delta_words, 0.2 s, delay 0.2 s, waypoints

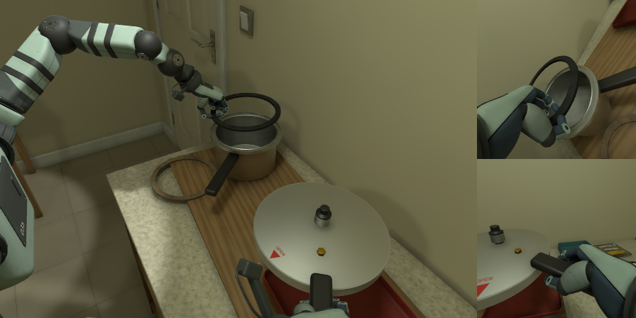R 116 471 254, 11 70 71, 99 -4 -12, 6, tips 13 29 104, 18 55 105, 4 40 102, -10 47 103. L -68 516 848, 5 100 0, -97 5 -23, 5, tips 16 -26 90, 15 -49 92, 6 -38 52, -8 -36 47. Base. Camera 712, 0 62 79, 100 0 0

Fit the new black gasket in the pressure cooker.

R up 2 near 1 tipaway 1 close 6t501515495i500486496m500498498r500500500 L right 2 down 35 near 5 tipnear 1 tipleft 2 close 5t502484492i504517486m500501501r500501501 B500500500
